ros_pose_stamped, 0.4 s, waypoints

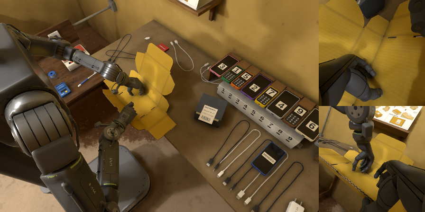R 302 -37 895, 34 41 -85, 86 23 45, 31, tips 14 8 91, 13 69 92, 6 36 63, -8 34 56, -18 33 50. L 403 49 866, -4 8 -100, -86 50 8, 30, tips 13 -18 105, 18 -58 104, 4 -62 105, -10 -61 102, -23 -63 92. Base. Camera 167 -533 1668, 29 46 -84, 77 -64 -9
right_pose: {position: {x: 0.3021, y: -0.0368, z: 0.8951}, orientation: {x: 0.558, y: 0.783, z: 0.274, w: 0.019}}
right_gripper: {position: 0.0314}
right_thumb: {thumb_x: 0.0136, thumb_y: 0.0084, thumb_z: 0.0913}
right_index: {index_x: 0.0128, index_y: 0.0687, index_z: 0.0916}
right_middle: {middle_x: 0.0056, middle_y: 0.0362, middle_z: 0.0625}
right_ring: {ring_x: -0.0083, ring_y: 0.0336, ring_z: 0.0556}
right_little: {little_x: -0.0181, little_y: 0.0331, little_z: 0.0500}
left_pose: {position: {x: 0.4034, y: 0.0492, z: 0.8659}, orientation: {x: -0.499, y: 0.865, z: 0.047, w: 0.003}}
left_gripper: {position: 0.0299}
left_thumb: {thumb_x: 0.0128, thumb_y: -0.0177, thumb_z: 0.1046}
left_index: {index_x: 0.0176, index_y: -0.0579, index_z: 0.1044}
left_middle: {middle_x: 0.0036, middle_y: -0.0624, middle_z: 0.1049}
left_ring: {ring_x: -0.0104, ring_y: -0.0612, ring_z: 0.1022}
left_little: {little_x: -0.0226, little_y: -0.0627, little_z: 0.0917}
base: {forward: 0.0000, left: 0.0000, turn_left: 0.000}

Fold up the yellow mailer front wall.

right_pose: {position: {x: 0.3483, y: -0.0373, z: 0.9104}, orientation: {x: 0.561, y: 0.784, z: 0.266, w: 0.023}}
right_gripper: {position: 0.0292}
right_thumb: {thumb_x: 0.0129, thumb_y: 0.0104, thumb_z: 0.0907}
right_index: {index_x: 0.0121, index_y: 0.0695, index_z: 0.0920}
right_middle: {middle_x: 0.0047, middle_y: 0.0371, middle_z: 0.0625}
right_ring: {ring_x: -0.0083, ring_y: 0.0337, ring_z: 0.0557}
right_little: {little_x: -0.0181, little_y: 0.0332, little_z: 0.0499}
left_pose: {position: {x: 0.4023, y: 0.0508, z: 0.8525}, orientation: {x: -0.498, y: 0.865, z: 0.062, w: -0.002}}
left_gripper: {position: 0.0418}
left_thumb: {thumb_x: 0.0129, thumb_y: -0.0168, thumb_z: 0.1048}
left_index: {index_x: 0.0196, index_y: -0.0805, index_z: 0.1054}
left_middle: {middle_x: 0.0036, middle_y: -0.0630, middle_z: 0.1069}
left_ring: {ring_x: -0.0104, ring_y: -0.0611, ring_z: 0.1023}
left_little: {little_x: -0.0227, little_y: -0.0626, little_z: 0.0917}
base: {forward: -0.0002, left: -0.0001, turn_left: 0.000}
